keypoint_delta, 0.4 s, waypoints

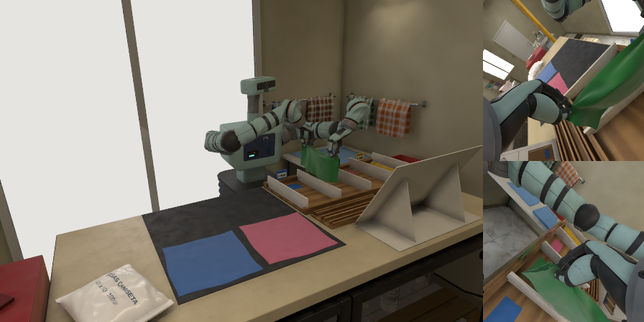R 277 402 1438, 0 100 0, 90 0 43, 1, tips 13 35 103, 18 48 104, 3 48 104. L 360 401 1262, 0 100 -1, 91 0 42, 0, tips 13 -38 102, 19 -48 105, 3 -48 103. Base. Camera 589, -2 31 95, 100 5 0

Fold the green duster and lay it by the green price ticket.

R510505511505501501497501497t501511496i500493497m500496498 L514506504499499503499500503t501490496i499509497m500501499 B500500500
